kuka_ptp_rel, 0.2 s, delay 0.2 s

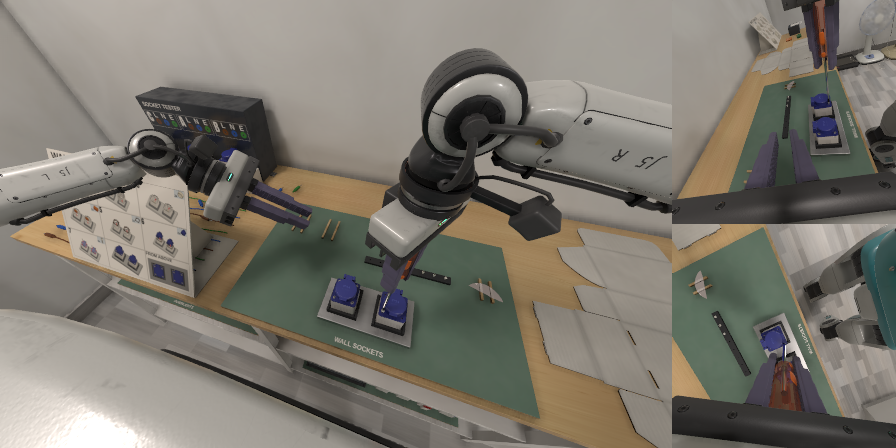R joints 96 16 -80 110 -81 98 -143, 346 -12 223, 0 0 -100, -85 53 0, 25. L joints 48 81 -52 117 -54 48 -68, 431 187 215, 26 -79 -55, -96 -19 -19, 20. Torso joints 376. Base. Camera 145 24 545, 64 21 -74, 31 -95 0

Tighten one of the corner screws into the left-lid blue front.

R: PTP_REL {A1 -0.26, A2 -0.04, A3 -0.31, A4 -0.01, A5 -0.34, A6 -0.29, A7 0.96}
R: GRIP(0.0)
L: PTP_REL {A1 0.02, A2 -0.05, A3 0.01, A4 -0.07, A5 -0.01, A6 0.05, A7 0.02}
